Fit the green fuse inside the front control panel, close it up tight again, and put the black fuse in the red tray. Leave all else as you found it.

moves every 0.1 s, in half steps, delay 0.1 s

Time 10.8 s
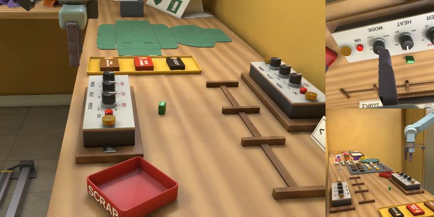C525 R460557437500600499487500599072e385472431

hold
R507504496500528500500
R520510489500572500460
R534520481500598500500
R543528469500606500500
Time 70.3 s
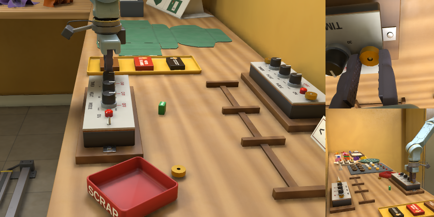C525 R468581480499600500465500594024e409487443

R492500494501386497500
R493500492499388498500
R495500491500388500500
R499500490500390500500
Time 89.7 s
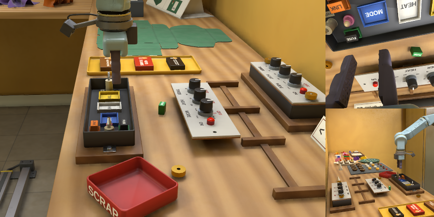C525 R476569437500600500487500599031e405482425

R462502481
R477500487
hold
R497500499
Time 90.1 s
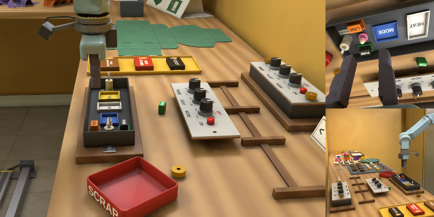C525 R469569433500600500487500599031e398478423

hold
hold
R500500500
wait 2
R517506494
R535514486
R550530479500502500500
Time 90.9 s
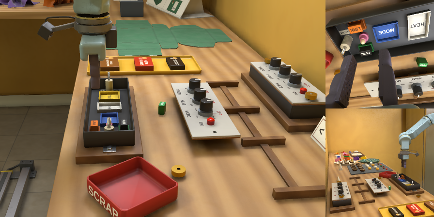C525 R470570432500600500487500599031e399478423

R554544478
R547560483
R535566486
R519560494
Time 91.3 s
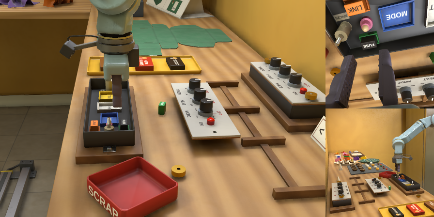C525 R480579428500600500488500599031e410486420

R506548498
R499530498
R500514494
R500504494
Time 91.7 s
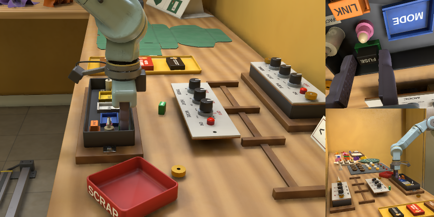C525 R483590427500600500488500599031e416491420

hold
hold
R502500499500500500488
hold
hold
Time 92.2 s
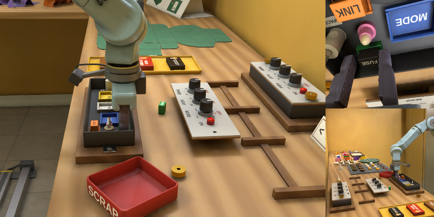C525 R483590427500600500488500599031e416491419

hold
R499500498500500500492
hold
hold
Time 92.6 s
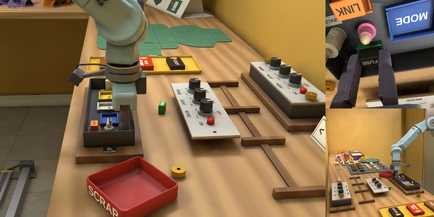C525 R483590426500600500488500599023e416491419

R500500500498500501504
hold
R500500500500500500500
hold
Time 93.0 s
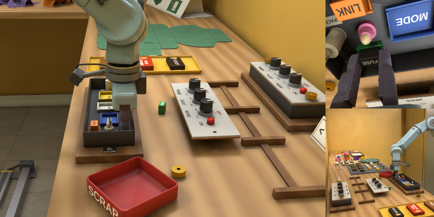C525 R483590426500600500488500599023e416491420

hold
hold
R500482500
R500462500
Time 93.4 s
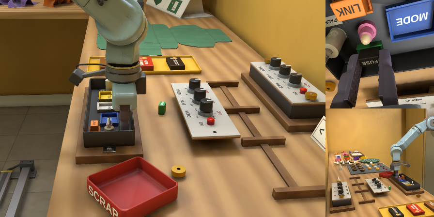C525 R483590426500600500488500599023e416491419

R499444498
R499442492
R501456466
R502480436
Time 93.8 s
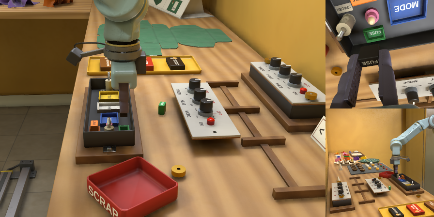C525 R483578425500600500488500599023e412487420

R506506410
R506518391
R506526384e509522438
R506524391
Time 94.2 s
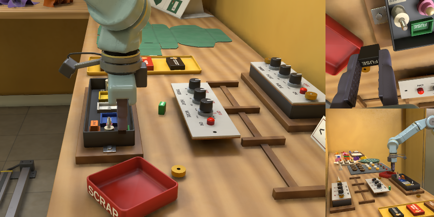C525 R484580404500600500488500599023e412489411

R503520406
R504512427
R502506449
R503502465
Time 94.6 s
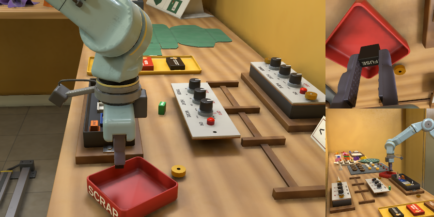C525 R485583385500600500488500599023e414493401

R501502483
hold
hold
hold
hold
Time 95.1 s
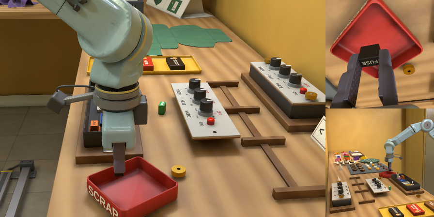C525 R485584382500600500488500599023e414495398

R512500504
R523504505
R522516503
R513524500
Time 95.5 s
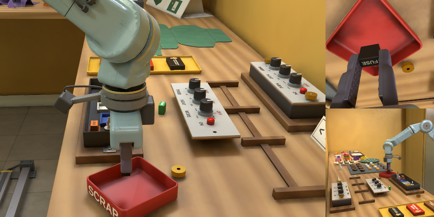C525 R488585383500600500487500599023e416496399

R506536500
R502542499
R500538500
R500526500
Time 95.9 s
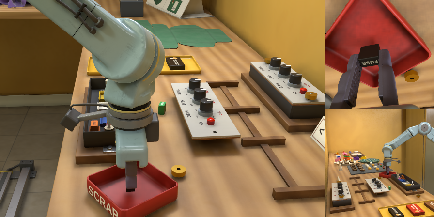C525 R489593383500600500488500599023e419500398

R500512500
R500504500500500500510
R500500500500500500508
hold
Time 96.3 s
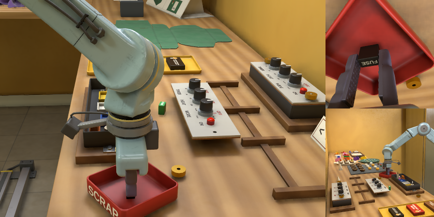C525 R489595383500600500487500599029e421501397

hold
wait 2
R499484504
R500466513
R503458535500504500500
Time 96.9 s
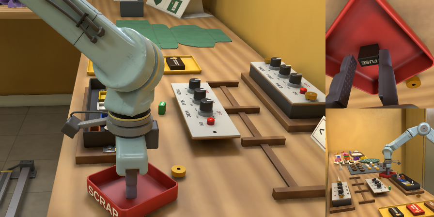C525 R489594383500600500488500599031e420501398

R507460559500506500500
R512472587500508500500
R515484604500508500500
R516496615500508500500
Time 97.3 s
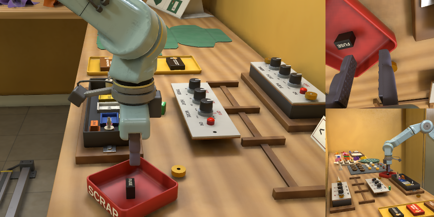C525 R491585395500600500492500600031e418496405

R516500619500508500500
R515502617500508500500
R516506615500508500500
R516506615500508500500
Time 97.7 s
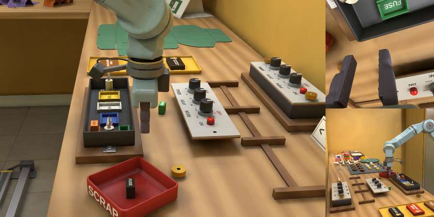C525 R494585421500600500498500600031e421496418

R517508616500508500500
R515506609502508499500
R514506601502508499500
R513506586500508500500
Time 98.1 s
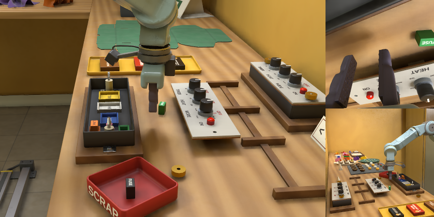C525 R498587446500600500504500600031e425499432

R512502568500508500500
R507500548500508500500
R504500530500506500500
R502502514
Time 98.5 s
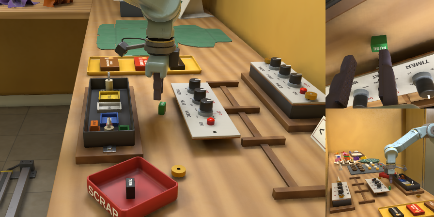C525 R500587461500600500511500599031e427503441

R501502504
R500500500
hold
hold
R510512499500508500500
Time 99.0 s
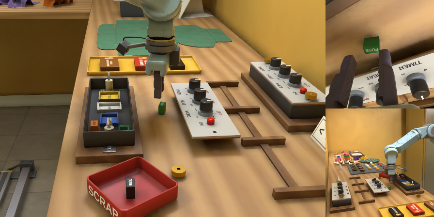C525 R500587463500600500512500599031e427504442

R516526499500512500500
R515536499501510502500e520524496
R506536500500508500500
R503526497
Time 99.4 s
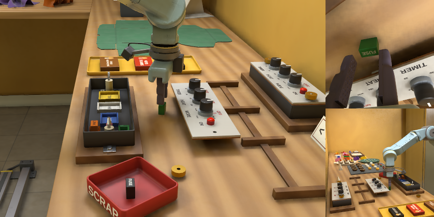C525 R503592463500600500518500598031e430508442

R498516494
hold
hold
hold
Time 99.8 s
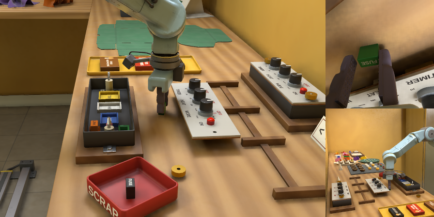C525 R503596462500600500520500598031e432509442

R500500500500500500488
hold
hold
hold
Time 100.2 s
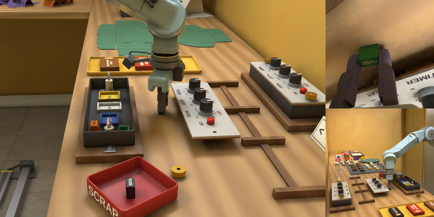C525 R503596462500600500520500598023e432509442

R500500500500500500492
hold
hold
R500500500500500500504
